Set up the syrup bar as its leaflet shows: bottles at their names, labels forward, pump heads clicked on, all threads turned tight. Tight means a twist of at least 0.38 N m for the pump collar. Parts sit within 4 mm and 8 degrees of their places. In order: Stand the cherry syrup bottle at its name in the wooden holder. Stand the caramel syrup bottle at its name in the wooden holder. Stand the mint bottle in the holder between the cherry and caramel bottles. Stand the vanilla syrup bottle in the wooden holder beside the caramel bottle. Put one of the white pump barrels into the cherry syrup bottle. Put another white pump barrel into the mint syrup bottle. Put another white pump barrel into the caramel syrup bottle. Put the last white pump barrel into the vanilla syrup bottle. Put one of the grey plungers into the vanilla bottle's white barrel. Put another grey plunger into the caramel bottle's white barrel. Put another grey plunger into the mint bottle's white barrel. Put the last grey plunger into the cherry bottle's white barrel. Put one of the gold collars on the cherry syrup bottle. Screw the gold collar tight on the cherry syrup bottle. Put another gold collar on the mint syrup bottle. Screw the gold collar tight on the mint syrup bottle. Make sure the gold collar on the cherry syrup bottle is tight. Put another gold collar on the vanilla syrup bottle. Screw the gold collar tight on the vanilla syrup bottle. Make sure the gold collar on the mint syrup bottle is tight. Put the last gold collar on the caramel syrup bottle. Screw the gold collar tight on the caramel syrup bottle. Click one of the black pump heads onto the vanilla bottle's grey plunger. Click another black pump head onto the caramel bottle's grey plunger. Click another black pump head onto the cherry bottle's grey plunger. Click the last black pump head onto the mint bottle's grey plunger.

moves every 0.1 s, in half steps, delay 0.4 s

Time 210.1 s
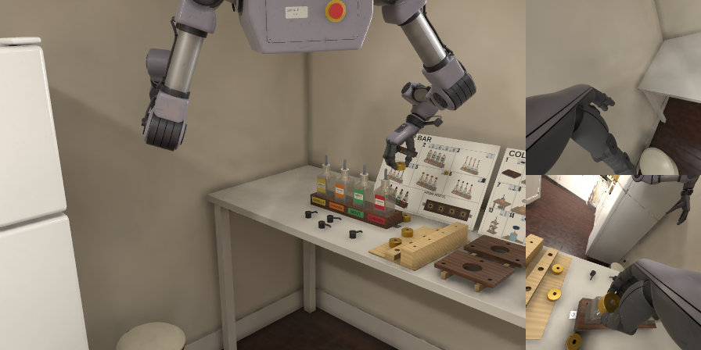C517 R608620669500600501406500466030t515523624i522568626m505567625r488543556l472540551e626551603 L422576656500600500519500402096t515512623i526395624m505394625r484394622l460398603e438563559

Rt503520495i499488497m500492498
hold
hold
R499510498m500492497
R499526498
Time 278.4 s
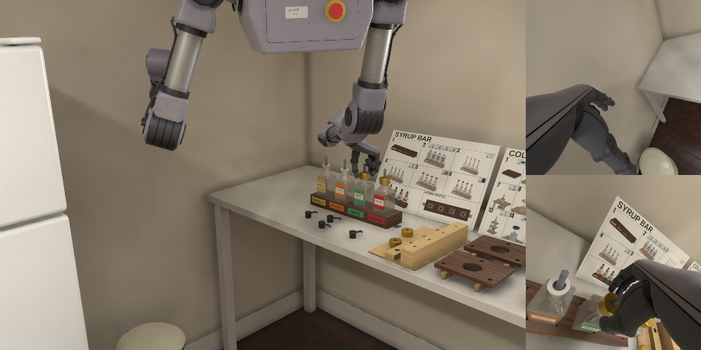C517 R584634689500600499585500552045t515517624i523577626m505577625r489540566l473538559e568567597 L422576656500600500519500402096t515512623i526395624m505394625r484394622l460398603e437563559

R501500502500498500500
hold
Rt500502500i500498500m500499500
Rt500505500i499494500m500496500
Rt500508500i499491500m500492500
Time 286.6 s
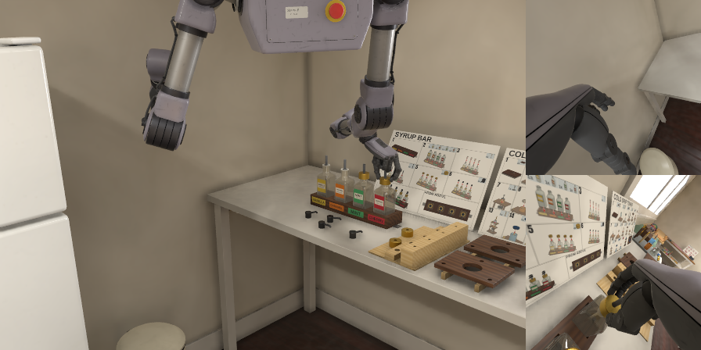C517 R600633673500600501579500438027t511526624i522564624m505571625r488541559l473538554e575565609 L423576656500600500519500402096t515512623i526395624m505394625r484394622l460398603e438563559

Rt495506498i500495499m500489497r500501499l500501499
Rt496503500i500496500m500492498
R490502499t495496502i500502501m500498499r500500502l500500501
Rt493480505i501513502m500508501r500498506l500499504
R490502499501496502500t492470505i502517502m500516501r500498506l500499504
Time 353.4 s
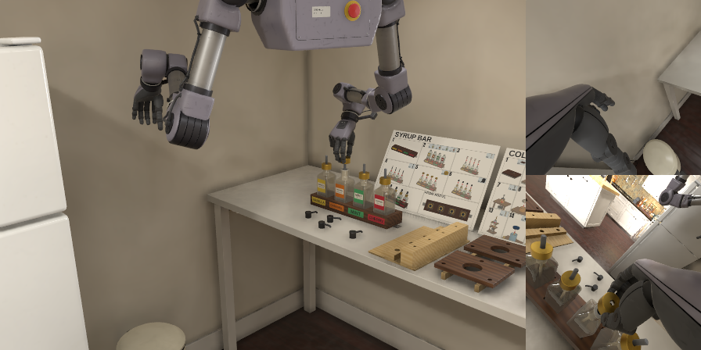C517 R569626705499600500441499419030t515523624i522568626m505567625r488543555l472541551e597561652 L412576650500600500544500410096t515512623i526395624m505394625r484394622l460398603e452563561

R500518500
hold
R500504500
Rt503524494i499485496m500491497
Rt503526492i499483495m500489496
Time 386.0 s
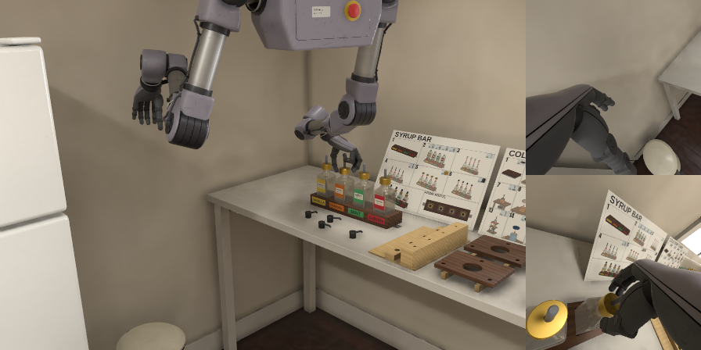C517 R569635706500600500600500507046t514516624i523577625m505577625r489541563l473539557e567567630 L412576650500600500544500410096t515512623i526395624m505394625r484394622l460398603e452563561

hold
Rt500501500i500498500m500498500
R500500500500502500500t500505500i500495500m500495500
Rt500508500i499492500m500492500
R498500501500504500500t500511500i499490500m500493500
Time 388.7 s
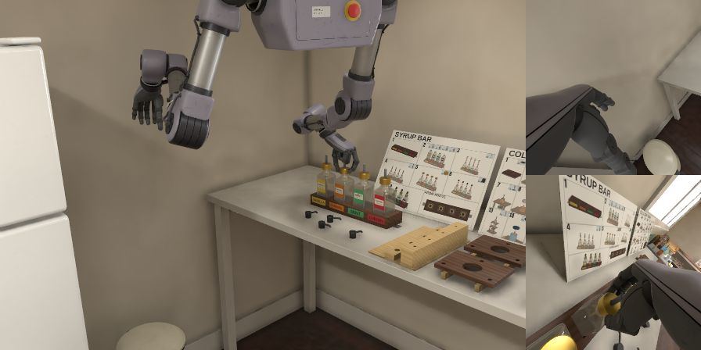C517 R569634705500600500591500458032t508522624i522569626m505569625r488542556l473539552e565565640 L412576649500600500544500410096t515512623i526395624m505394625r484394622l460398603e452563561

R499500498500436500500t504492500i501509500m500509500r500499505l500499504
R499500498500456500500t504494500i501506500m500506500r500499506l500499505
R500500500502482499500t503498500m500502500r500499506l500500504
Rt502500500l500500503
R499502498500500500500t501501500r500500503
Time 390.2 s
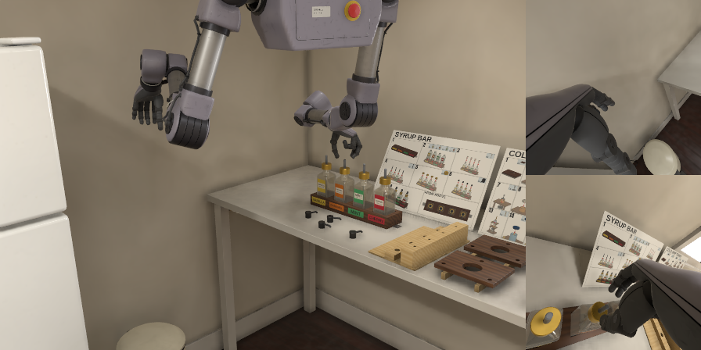C517 R569618706500600500599500512043t515518624i523576625m505576625r489540566l473537560e567567624 L412576650500600500544500410096t515512623i526395624m505394625r484394622l460398603e452563561

hold
hold
B500500507
B500500521
B500500537
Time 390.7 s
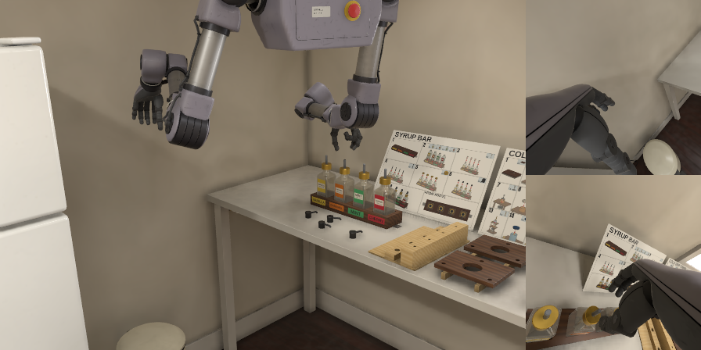C517 R569614706500600500598500520044t515517625i523576625m505576625r489540566l473537560e567567622 L412576650500600500544500410096t515512623i526395624m505394625r484394622l460398603e452563561

B500500550
B500500561
B500500568
B500500574
B500500575
B500500573
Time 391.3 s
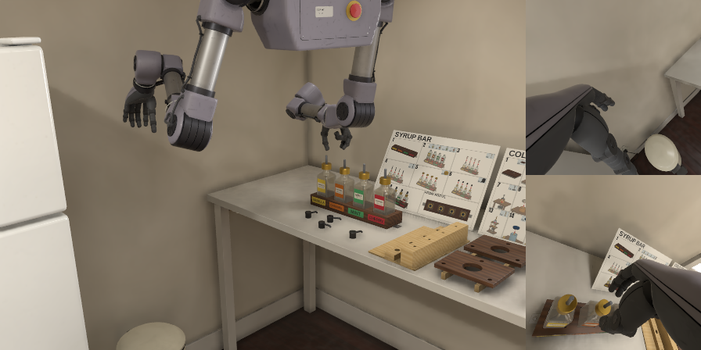C517 R558614709500600500595499530044t515517625i523576625m505576625r489540566l473537560e564567625 L407576638500600500552500415096t515512623i526395624m505394625r484394622l460398603e455563553

B500500566
B500500559
B500500549
B500500536
B500500519
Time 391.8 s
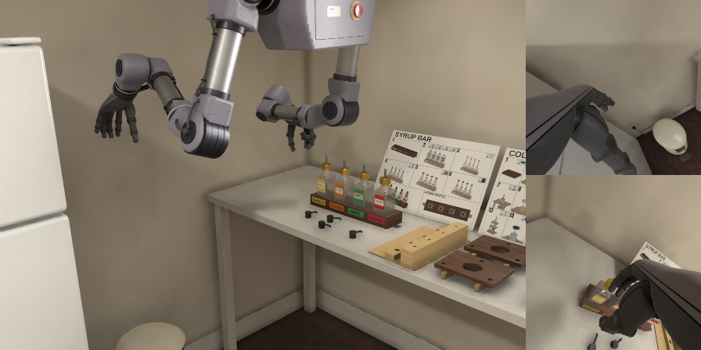C517 R523614711501600500583499556044t515517625i523576625m505576625r489540566l473537560e551567633 L398576600500600500574500433096t515512623i526395624m505394625r484394622l460398603e469563530

hold
hold
hold
hold
hold
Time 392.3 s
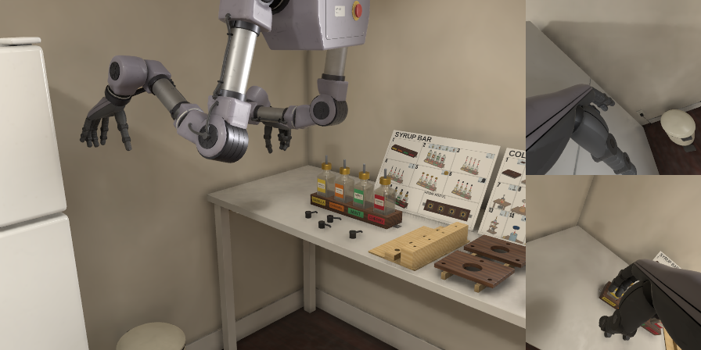C517 R507614708501600500575499566044t515517625i523576625m505576625r489540566l473537560e546567635 L398576581500600500583500444096t515512623i526395624m505394625r484394622l460398603e476563524

R501512494489486495500
R505528489475472490500
R508542483464456488500
R511548478456446486500
R516550475452438487500
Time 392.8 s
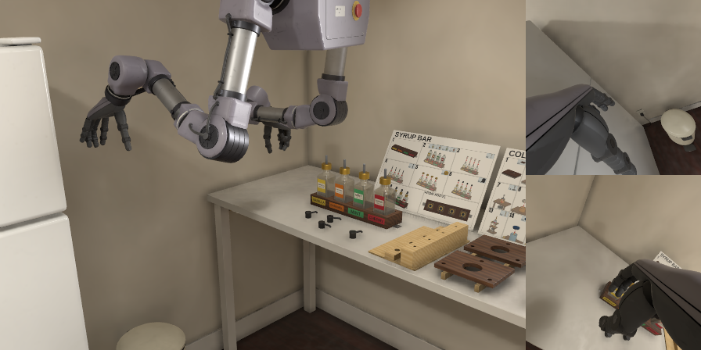C517 R507614708501600500574500567044t515517625i523576625m505576625r489540566l473537560e547567635 L398576582500600500583500444096t515512623i526395624m505394625r484394622l460398603e476563524

R518548475449436489500
R520544476451436491500
R520542476452436493500
R524540477456436496500
R526538477455436498500
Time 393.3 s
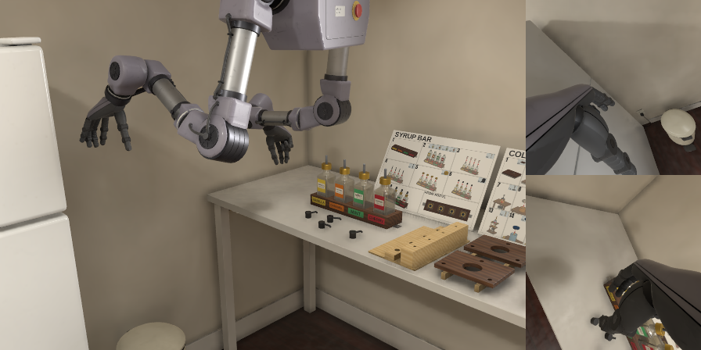C517 R510625702520593468539522589044t515517625i523576625m505576625r489540566l473537560e550568638 L398576582500600500583500444096t515512623i526395624m505394625r484394622l460398603e476563524

R529536480454434502500
R529532482456432504500
R528530484459434507500
R529532482459432511500
R530530486460434514500
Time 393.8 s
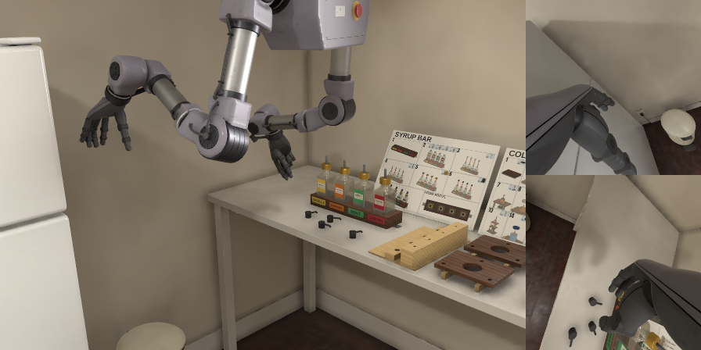C517 R518635695549573452488559580044t515517625i523576625m505576625r489540566l473537560e554568642 L398576582500600500583500444096t515512623i526395624m505394625r484394622l460398603e476563524

R531528489462434516500
R529528490463434520500
R528528492464434523500
R526528494465434527500
R526528495466434531500
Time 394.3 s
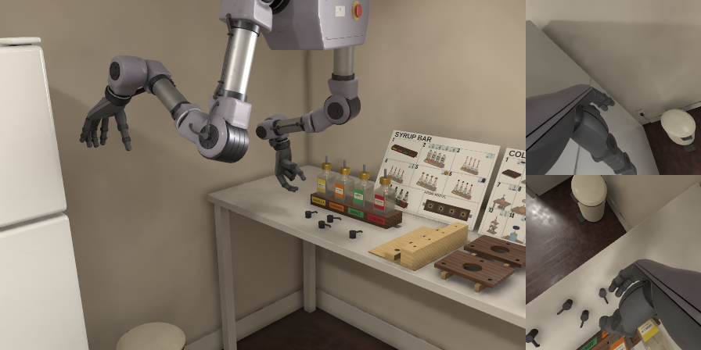C517 R526643691570562464446578531044t515517625i523576625m505576625r489540566l473537560e558568647 L398576582500600500583500444096t515512623i526395624m505394625r484394622l460398603e476563524

R524528495468436534500
R521526497469436536500
R517526498472438541500
R515526497475438546500
R513524499479440549500
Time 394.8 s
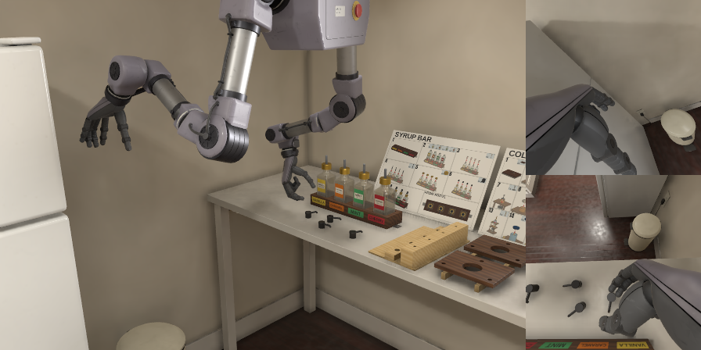C517 R533651690569571487429563468044t515517625i523576625m505576625r489540566l473537560e563567652 L398576582500600500583500444096t515512623i526395624m505394625r484394622l460398603e476563524

R509522498482442551500
R504520501486444554500
R502518500488448555500
R500516502492460545500
R498516502497474532500
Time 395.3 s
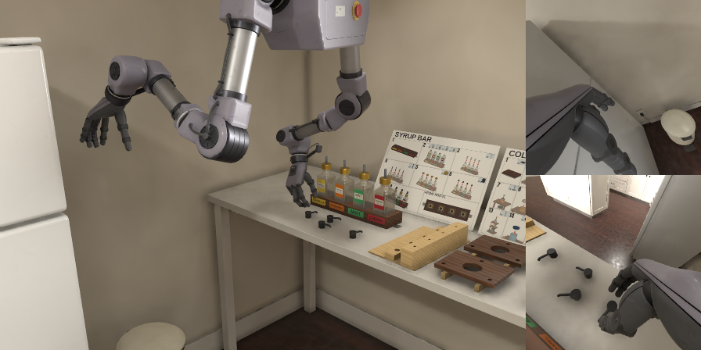C517 R536659689539592500445524420044t515517625i523576625m505576625r489540566l473537560e568566658 L398576582500600500583500444096t515512623i526395624m505394625r484394622l460398603e476563524

R498512502498486516500
R498504500
hold
hold
R500516498t500503500i500499500m500498500
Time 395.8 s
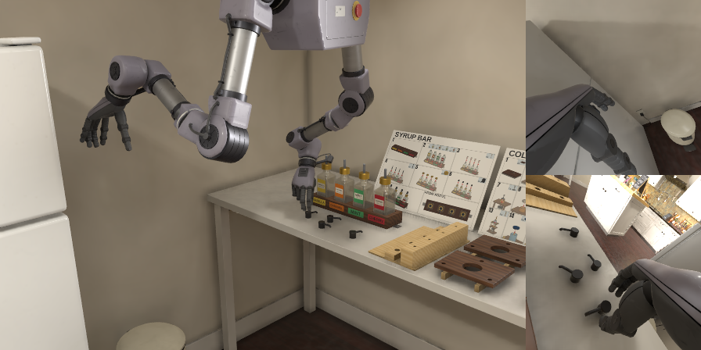C517 R535664690501600501472501404044t515517625i523576625m505576625r489540566l473537560e571564662 L398576582500600500583500444096t515512623i526395624m505394625r484394622l460398603e476563524

R500532500t500506500i500495500m500495500
R498534500
R500528502t500505500i500495500m500495500
R500516500500500500500t500504500i500495500m500495500
Rt500504500i500495500m500495500
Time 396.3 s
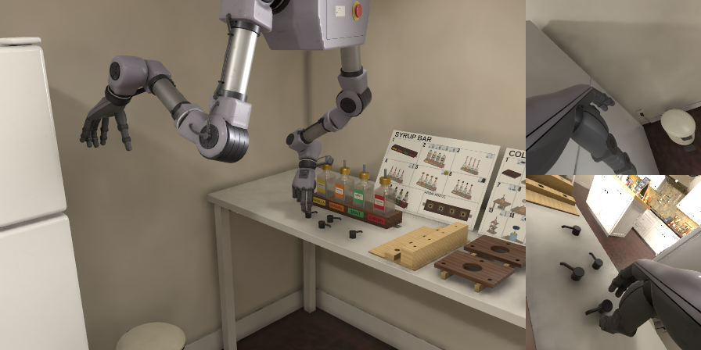C517 R535666689501600500473500404042t515518625i523575625m505575625r489540566l473537560e570564663 L398576582500600500583500444096t515512623i526395624m505394625r484394622l460398603e476563524

Rt500505500i500495500m500495500
Rt500505500i500495500m500495500
Rt500505500i500495500m500495500
Rt500505500i500495500m500495500
Rt499500500i500495500m500495500
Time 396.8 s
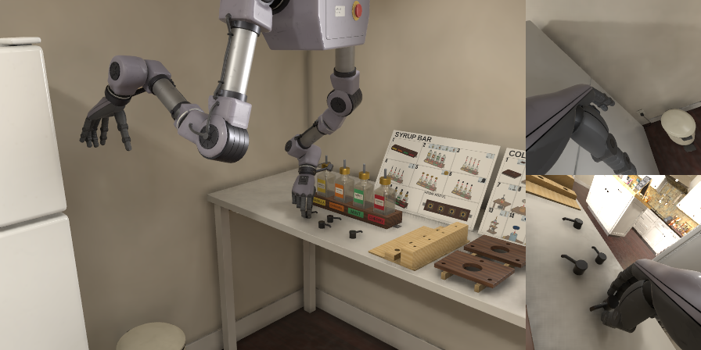C517 R534671689500600500473500404026t515526625i522567625m505567625r489540566l473537560e563564666 L398576582500600500583500444096t515512623i526395624m505394625r484394622l460398603e476563524

Rt500507498i500497499m500497499l500500499
Rt502522492i499491496m500491495r500500497l500500498
Rt504536484i499485494m500486492l500500497
Rt505537482i499483493m500484491r500500497
Rt505535483i499482493m500483491r500500497l500500498
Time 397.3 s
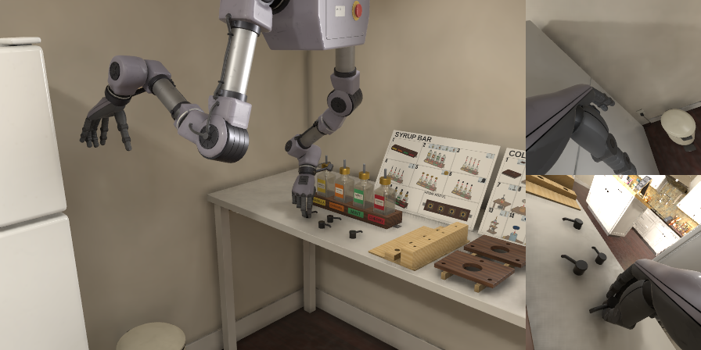C517 R534671689500600500473500404017t515529625i522561626m505560626r489540566l473537560e563564665 L398576582500600500583500444096t515512623i526395624m505394625r484394622l460398603e476563524

Rt505534484m500482491r500500497l500500498
Rr500500497l500500498
R500496500500502500500r500500497l500500498
R502478502500516500500
R505456505500532500500r500501497l500501498
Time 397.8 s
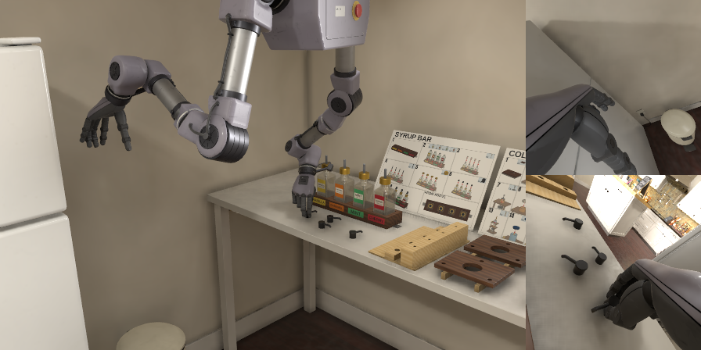C517 R534671689500600500473500404012t515534624i522561625m505561625r489540562l473537556e563564666 L398576582500600500583500444096t515512623i526395624m505394625r484394622l460398603e476563524

R511442513500550500500
R514438520500566500500
R515440526500574502500r500501499l500501498
R515444526500574502500
R515448526500576502500
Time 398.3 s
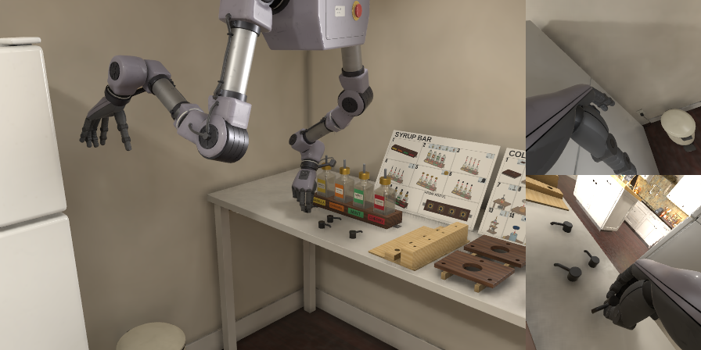C517 R535663691501600501454501411012t515533624i522560625m505561625r488541557l473538553e577563663 L398576582500600500583500444096t515512623i526395624m505394625r484394622l460398603e476563524

R517450524500576502500
R517452524502576502500
R517454526502578502500
R517456526502578502500
R515458526502574502500
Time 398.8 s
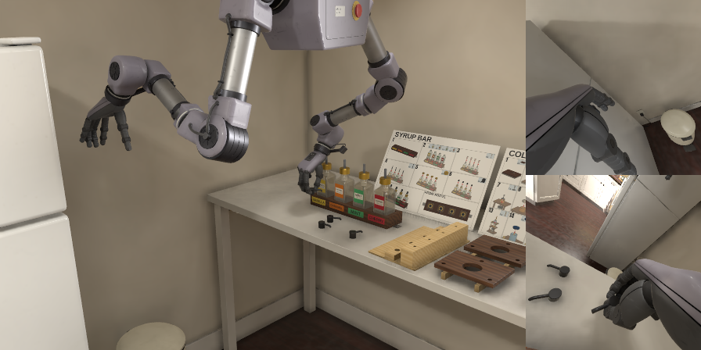C517 R539650697501600500412501453012t515533624i522560625m505561625r488542556l472539551e599553664 L398576582500600500583500444096t515512623i526395624m505394625r484394622l460398603e476563524

R513458525502572500500
R513458523502570500500
R513460523502568502500
R513460523502568502500
R515458526504572501500
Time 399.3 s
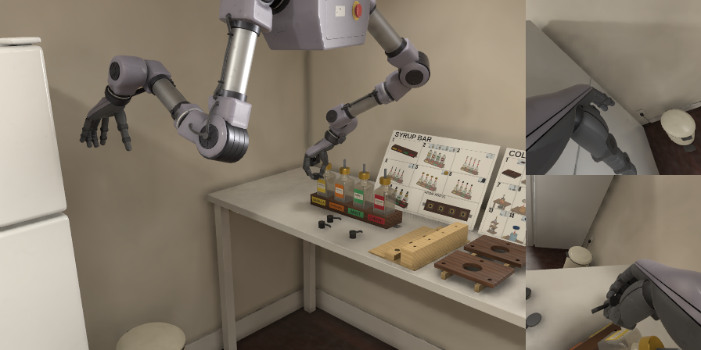C517 R543638703501600500402501520012t515533624i522560625m505561625r488542556l472539551e615542659 L398576582500600500583500444096t515512623i526395624m505394625r484394622l460398603e476563524

R516456528504574499500
R518454531502574500500
R517452535502576500500
R520454537502574500500
R524456540502570498500
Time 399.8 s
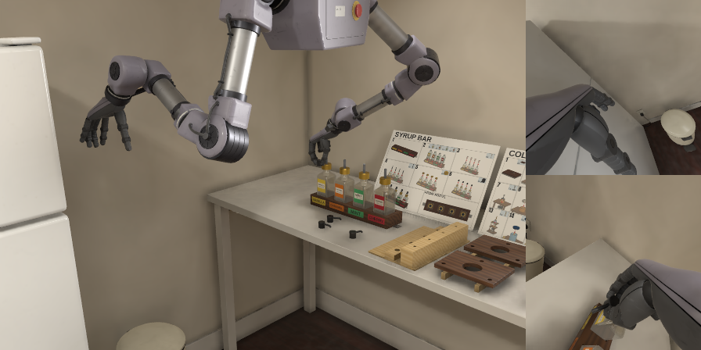C517 R547626710501600499437501578012t515533624i522560625m505561625r488542556l472539551e621539650 L398576581500600500583500444096t515512623i526395624m505394625r484394622l460398603e476563524

R522472538502558498500
R515496526500540498500
R509510514500524498500
R505508507500512498500
hold
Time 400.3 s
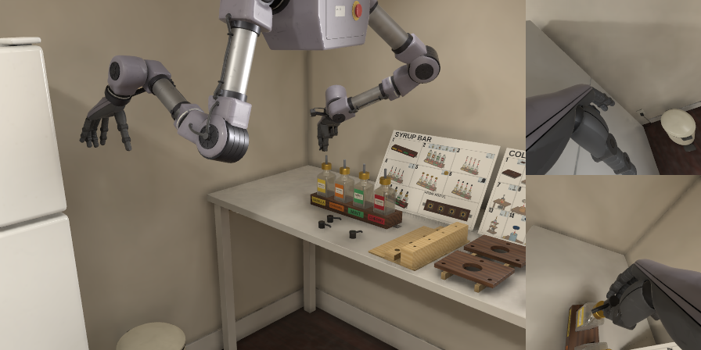C517 R552615719500600500490500600012t515533624i522560625m505561625r488542556l472539551e621538654 L398576582500600500583500444096t515512623i526395624m505394625r484394622l460398603e476563524

hold
R500500502
hold
hold
R500500502
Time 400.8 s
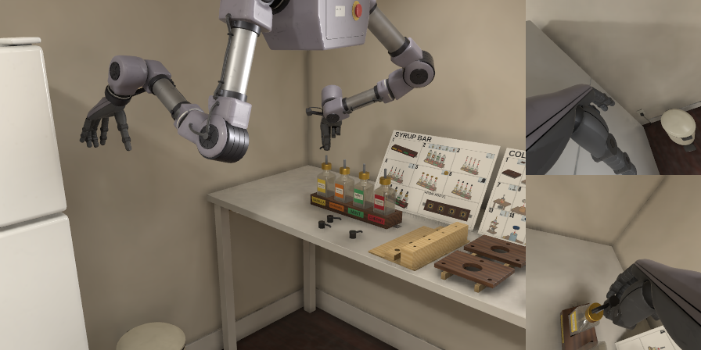C517 R554617722500600500506500600012t515533624i522560625m505561625r488542556l472539551e618541654 L398576582500600500583500444096t515512623i526395624m505394625r484394622l460398603e476563524

hold
R500498502
hold
R500500500
R500502500502502502500
R500508500503508507500
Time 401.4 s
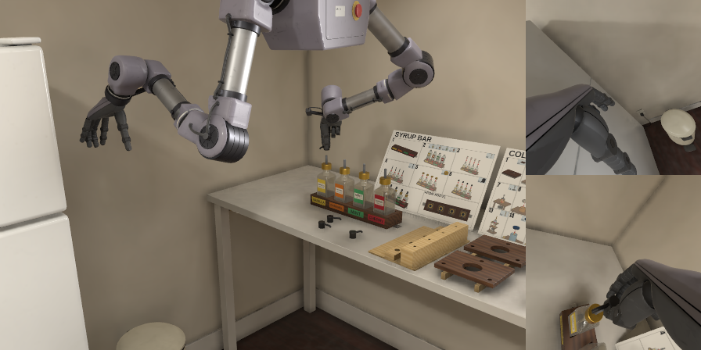C517 R554617722501600500506500600012t515533624i522560625m505561625r488542556l472539551e617541655 L398576582500600500583500444096t515512623i526395624m505394625r484394622l460398603e476563524

R500516498502514509500
R498524500501510506500
R498526500
R500524500
R500520500
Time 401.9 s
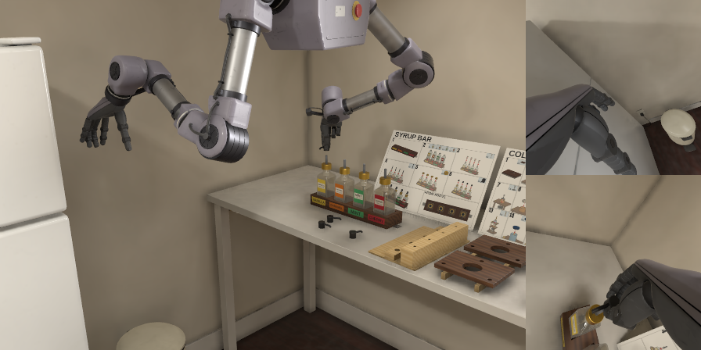C517 R554617722498600501509499600012t515533624i522560625m505561625r488542556l472539551e617542654 L398576582500600500583500444096t515512623i526395624m505394625r484394622l460398603e476563524

R500520500
R500522500
R500524498
R501526496
R501522496
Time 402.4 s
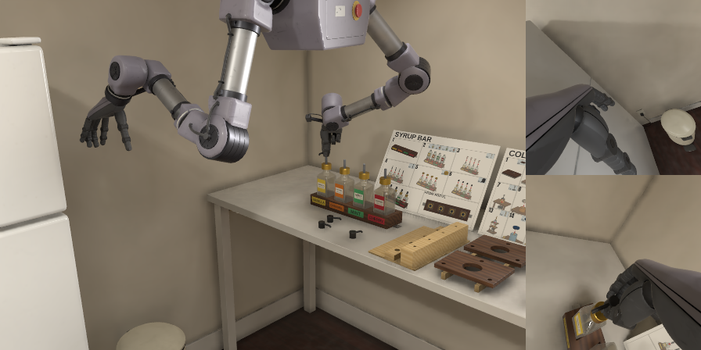C517 R553623722496600501512499599012t515533624i522560625m505561625r488542556l472539551e614546650 L398576582500600500583500444096t515512623i526395624m505394625r484394622l460398603e476563524

hold
hold
R503508497t502526490i499489496m500489496r500501500l500501500
R503500497t501508498i500497499m500496499r500501500
Rt500499500i500501500m500500499r500499500l500499500
R500502498m500500499r500499500l500499500
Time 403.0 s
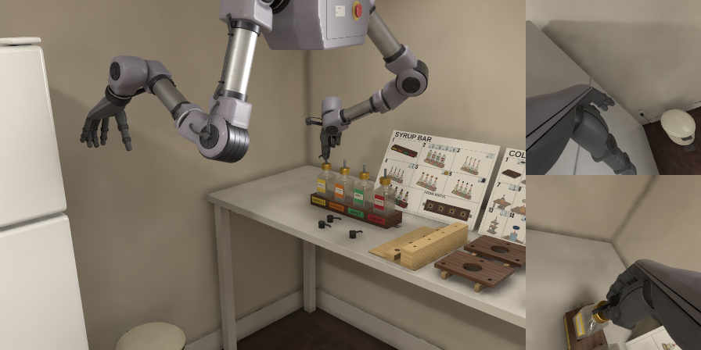C517 R553626723496600502512499599011t516533624i521558624m505560624r488542556l472539551e612548649 L398576582500600500583500444096t515512623i526395624m505394625r484394622l460398603e477563524

Rm500501500
Rt500500499i500501500
Rt500498499i500503500m500503500
Rt500493500i501508500m500508500r500499503l500499503
Rt500488501i501512501m500514501r500499505l500499505
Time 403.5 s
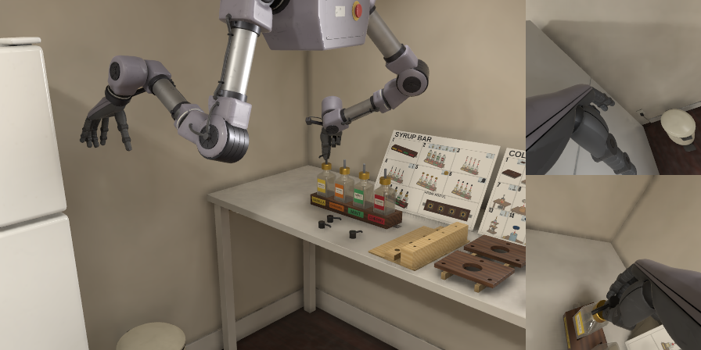C517 R553626722496600501512499599016t516530624i522560625m505561624r488542556l473539551e612547649 L398576582500600500583500444096t515512623i526395624m505394625r484394622l460398603e476563524

Ri501511501r500498506l500500506
Rm500505501r500499506l500500505
Rr500500505
Ri500501500
R500494500 L500494500
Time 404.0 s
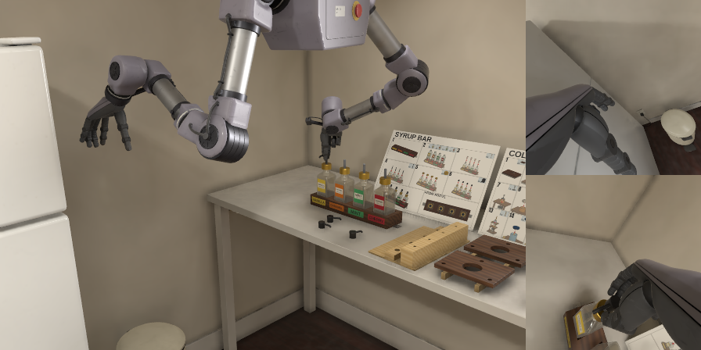C517 R553626722496600501512499599038t516520624i523572625m505574625r489540561l473538556e612547649 L398576582500600500583500444096t515512623i526395624m505394625r484394622l460398603e476563524

R500480500l500500501e502480500 L500480500e500482500
R500464500e500462500 L500464500e500464500
R500452500e500452500 L500454500e500452500
R500454500e502454500 L500454500e500454500
R500460500e498458498 L500460500e502456500
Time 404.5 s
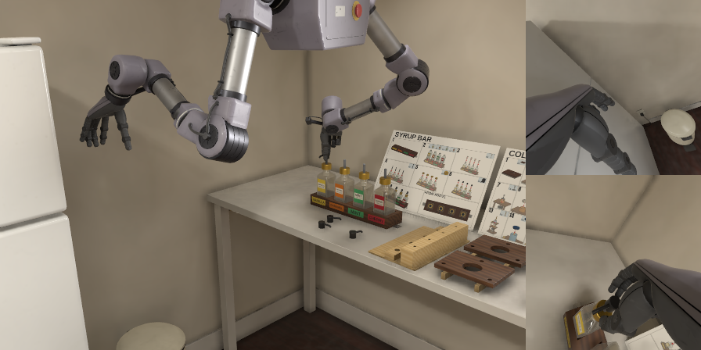C517 R553624722496600501512499599042t515518625i523575626m505575625r489540566l473538559e613546650 L398575582500600500583500444096t515512623i526395624m505394625r484394622l460398603e476562524

R498476500e497472497 L500474500e504468501
hold
hold
L500500500
R502498500
